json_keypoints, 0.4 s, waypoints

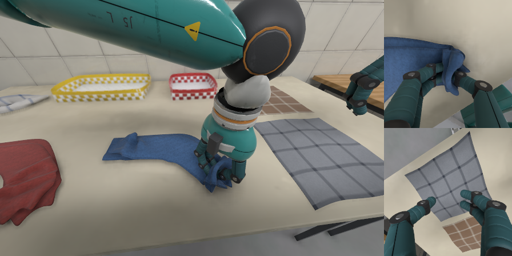R 397 -345 928, 0 -1 -100, 33 94 -1, 45, tips 0 -31 145, 12 31 147, -12 30 146. L 348 -52 797, 4 4 -100, -71 -70 -6, 1, tips 0 8 143, 12 -10 145, -12 -10 145. Base. Head 0 40. Camera 193 0 1049, 77 0 -64, 0 -100 0
{"right": {"points": [397.0, -344.3, 1047.8, 385.7, -375.6, 928.0, 407.3, -314.3, 927.6], "thumb": [0.0, -31.4, 145.1], "index": [11.5, 30.8, 146.5], "middle": [-11.5, 30.5, 146.3]}, "left": {"points": [343.1, -56.7, 916.8, 341.1, -59.6, 796.4, 355.7, -45.1, 797.6], "thumb": [0.0, 7.6, 142.9], "index": [11.5, -10.1, 144.6], "middle": [-11.5, -10.1, 144.8]}, "base": [0.0, 0.0, 0.000], "head": [-0.002, 0.697]}

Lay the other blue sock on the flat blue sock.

{"right": {"points": [397.3, -344.4, 1047.9, 386.1, -375.5, 928.1, 407.6, -314.6, 927.7], "thumb": [0.0, -31.5, 145.0], "index": [11.5, 30.9, 146.2], "middle": [-11.5, 30.5, 145.9]}, "left": {"points": [349.0, -51.9, 921.0, 341.8, -58.8, 801.0, 356.1, -44.6, 801.0], "thumb": [0.0, -7.2, 135.0], "index": [11.5, 2.2, 139.6], "middle": [-11.5, 2.8, 139.9]}, "base": [0.0, 0.1, 0.000], "head": [-0.003, 0.697]}
